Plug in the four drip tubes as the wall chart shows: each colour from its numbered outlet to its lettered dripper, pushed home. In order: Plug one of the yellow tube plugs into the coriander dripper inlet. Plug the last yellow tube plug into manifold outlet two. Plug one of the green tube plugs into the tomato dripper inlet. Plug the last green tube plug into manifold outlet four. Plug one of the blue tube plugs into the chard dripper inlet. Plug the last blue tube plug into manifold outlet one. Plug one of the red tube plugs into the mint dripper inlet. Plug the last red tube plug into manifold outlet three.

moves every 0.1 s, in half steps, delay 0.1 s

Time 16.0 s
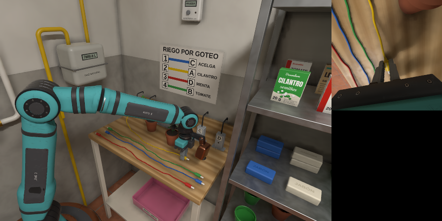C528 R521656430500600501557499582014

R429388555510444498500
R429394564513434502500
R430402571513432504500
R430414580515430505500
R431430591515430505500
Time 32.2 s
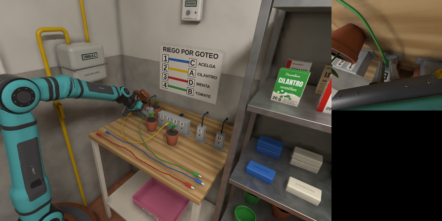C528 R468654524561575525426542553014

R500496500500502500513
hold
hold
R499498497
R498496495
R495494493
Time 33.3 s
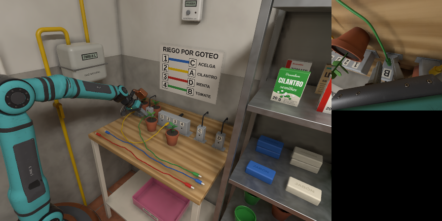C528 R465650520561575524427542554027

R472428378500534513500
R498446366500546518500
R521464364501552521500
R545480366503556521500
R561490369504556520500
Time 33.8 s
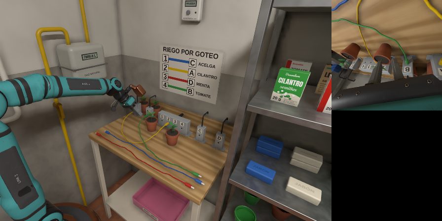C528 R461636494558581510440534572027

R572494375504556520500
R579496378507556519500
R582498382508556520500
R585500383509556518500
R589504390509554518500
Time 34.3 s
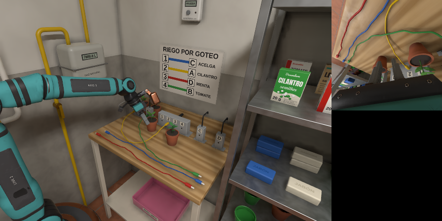C528 R476635468545589493470523593027

R592508393511554519503
R593514396513554520500
R593518394514554518500
R593522396515552516500
R592526398515552514500
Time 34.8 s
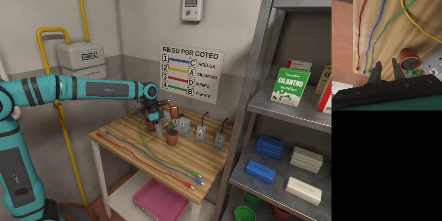C528 R496637445526596487506511599030

R593530400517550515500
R593534400518550513500
R595538399514544511500
R594540401512538508500
R586540409506528505500
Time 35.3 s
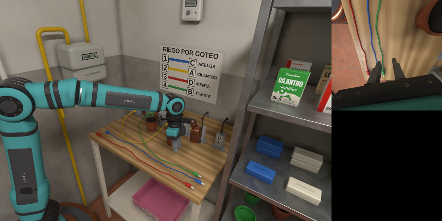C528 R518645421510599494544501590030

R576536421503518504500
R559530438502510501500
R544524455500504500500
R528518469
R516510481
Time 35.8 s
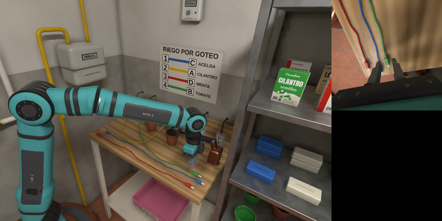C528 R532652407507600496554500584030

R509504491
hold
hold
hold
hold
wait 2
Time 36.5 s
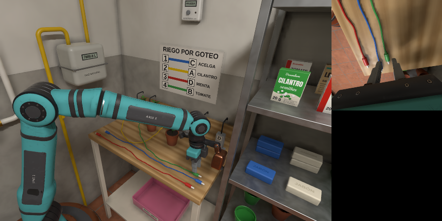C528 R535654404507600495554500584030

hold
hold
R496496500
hold
hold
R497496501
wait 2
R497514501500500500496
R497532501
R499546502
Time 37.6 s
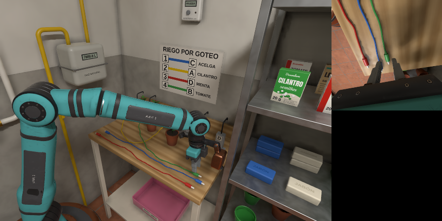C528 R535655405507600495554500584025

R500546500
R498534499
R498520499
hold
R497502501501500498474
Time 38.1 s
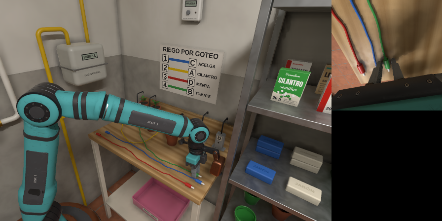C528 R535664405507600495554500584026

hold
hold
hold
R497496501
R497484507500498500500
R496464518499496502500
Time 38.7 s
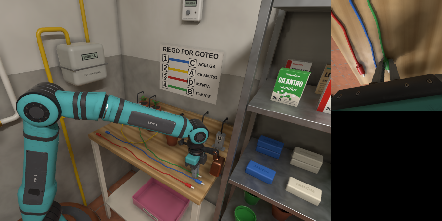C528 R535664405508600495554500584014

R496436540497486501500
R497414561495474502500
R499406580490458502500
R502408588488446503500
R507420597485438504500
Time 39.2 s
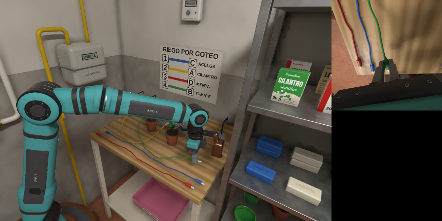C528 R535647418508599492534505594014

R508430602486436502500
R509442609485436499500
R510452612486434498500
R510464616486434498500
R510476618486434498500
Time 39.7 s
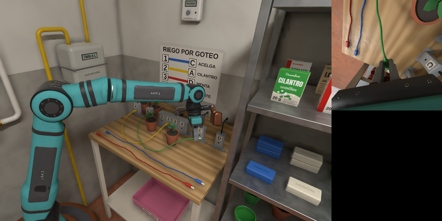C528 R537636439513598485490516598014

R501496618486434498500
R488512616487434496500
R467534606487436494500
R452550595487438494500
R440558578490444493500
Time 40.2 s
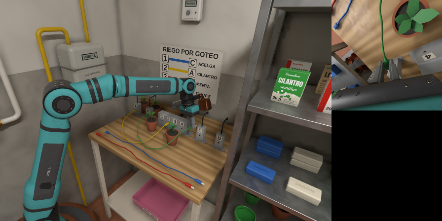C528 R534639466525595483442529576014

R438560563492450494500
R441554549495462496500
R447548541497474496500
R457540530499486497500
R465532523
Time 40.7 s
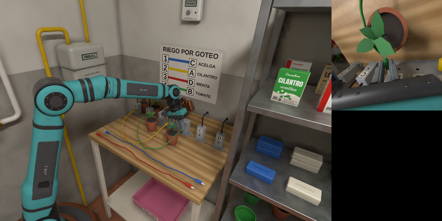C528 R523651477533594486425535556014

R473522514502498501500
R481514511
R488506506
R495502502500500500500
hold
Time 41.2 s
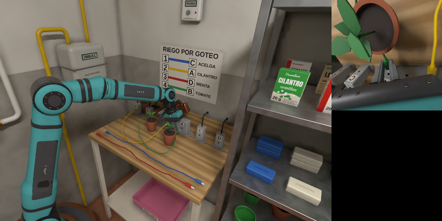C528 R519655480533594487424534555014

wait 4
R500496500
R504494502
R506494505
R507494508
R506496510
R506496510
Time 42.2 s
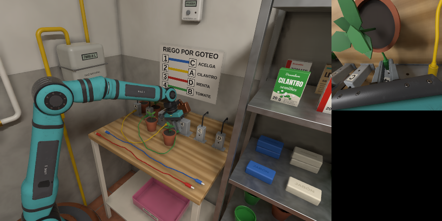C528 R520654481532594487424534555014

R506496510
R507498512
R507496512
R509496513
R509496513
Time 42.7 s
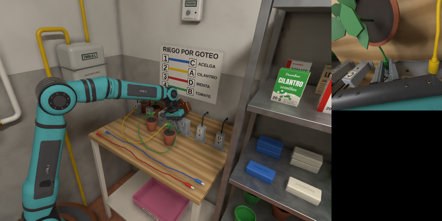C528 R522654483532594487424534555014

R511496514
R509496513
R498498499500500500500
R498498499501498498500
hold
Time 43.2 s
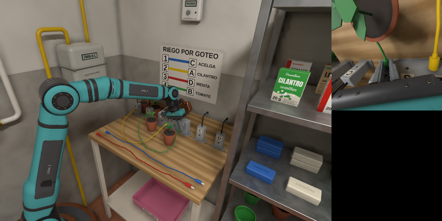C528 R523654484531594486424534555014

R498496499501500498500
hold
hold
R496496498501500498500
hold
R495496496
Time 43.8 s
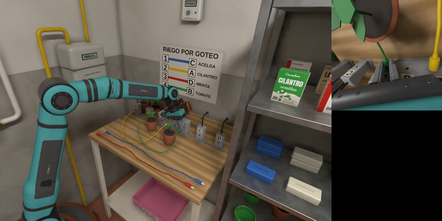C528 R523654484532594486424534555014

hold
hold
R498496499
R499496502500500500514
R499496502500500500513
hold
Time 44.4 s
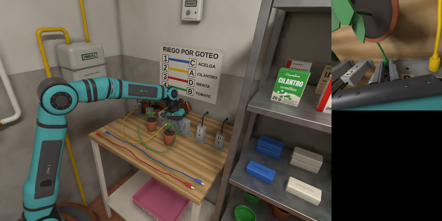C528 R523654484533594487424534555025

hold
hold
R496496498
R495492496
R493478492
R492458485502502501500
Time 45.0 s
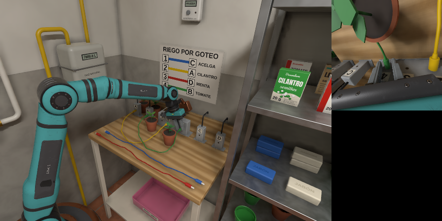C528 R523654484533594487424534555027

R492428476504512502500
R492404461506522501500
R497394441510538503500
R503400424514550502500
R513428404517558502500
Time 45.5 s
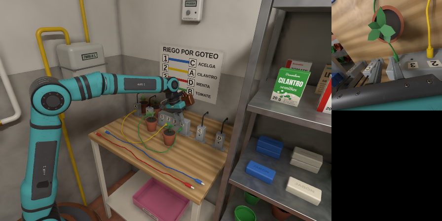C528 R522635474529595487436529571027

R521458392518562500500
R527486384517562497500
R529504381517564497500
R524522381516564494500
R522532382515564492503
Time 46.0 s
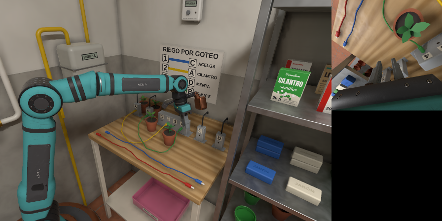C528 R527631452524596488472519594027

R516536384514562489500
R515540385512562488500
R515542385513562486500
R515544385511564486500
R514544384510562485500
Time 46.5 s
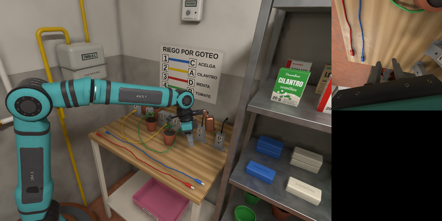C528 R532641424526596487525507597030

R512544384507560486500
R510544392503550488500
R509540400500538491500
R503534419498522495500
R502526436497512496500
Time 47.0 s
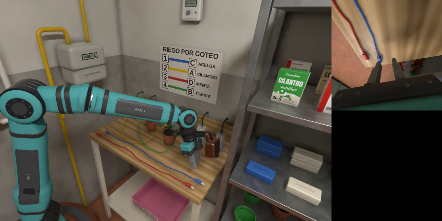C528 R535650403527594481556500583030

R499518457499504497500
R498510472
R498504486
hold
hold
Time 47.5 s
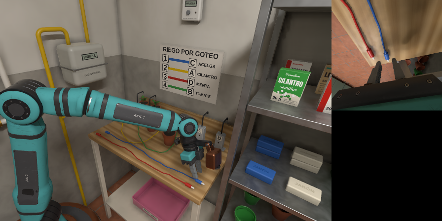C528 R535653395528594480559500581030

hold
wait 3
R501514498500500500496
R504532497
R504546495
R504544497
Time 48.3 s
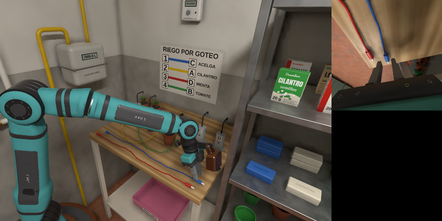C528 R536657395527594480559500581026

R502530496
R501518498
R501508498
R498502499500500500474
hold
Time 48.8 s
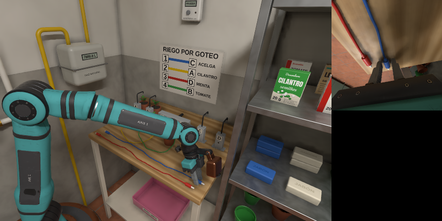C528 R537663395528594480559500581026

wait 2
R497496501
R497482507501498498500
R496464518501494498500
R494438539504480497500
R493422556506464496500
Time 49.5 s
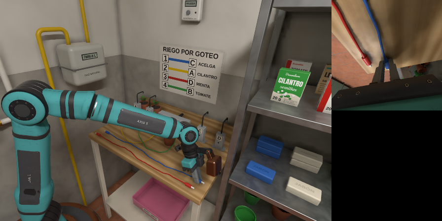C528 R536660396528594481557499582014

R494418573512446494500
R495424580514434494500
R498442588518426495500
R500456596520424496500
R501472603519424498500
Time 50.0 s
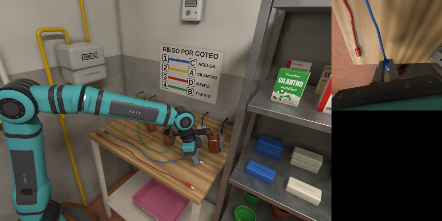C528 R536645413535594503517491598014

R502484606520426501500
R502498606519426502500
R505508605520426505500
R508520602517424506500
R515526598516426508500
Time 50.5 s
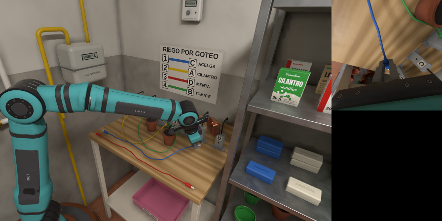C528 R537644435524592532463478590014

R516530590515432510500
R515528583514440509500
R513526573510452507500
R512524566508464506500
R513520555505478504500
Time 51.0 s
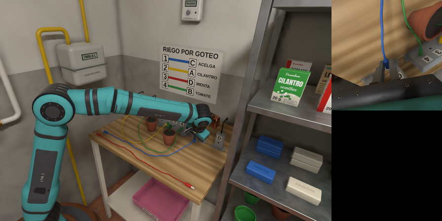C528 R540650453502589545430469564014

R511518545503486504500
R506510534
R503506521
R501502512
hold
